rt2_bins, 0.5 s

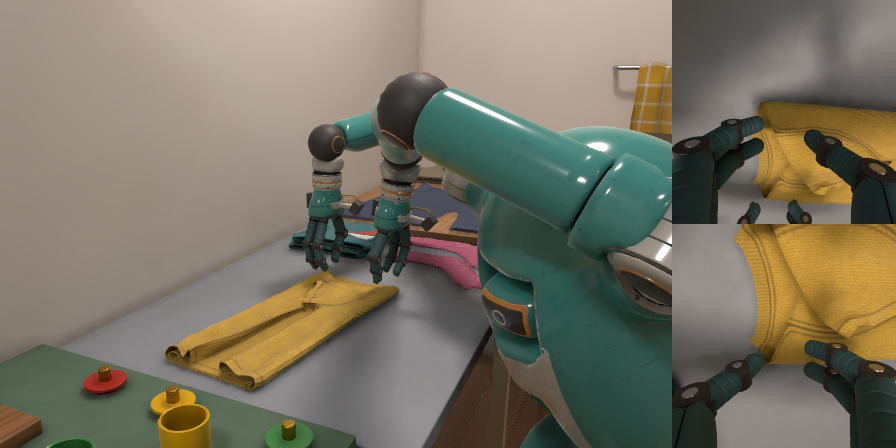R 333 -409 51, 0 1 -100, 68 73 1, 38, tips 0 -28 145, 12 27 146, -12 26 146. L 239 -308 55, 9 -11 -99, 69 72 -2, 37, tips 0 28 145, 12 -27 147, -12 -27 146. Base. Camera 511 697 425, -17 -95 -26, -98 18 -1

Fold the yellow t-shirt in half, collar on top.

0 128 127 110 128 128 128 179 128 128 128 128 128 128 128 128 128 127 127 110 127 126 128 179 128 128 128 128 128 128 128 128 128 128 128 128
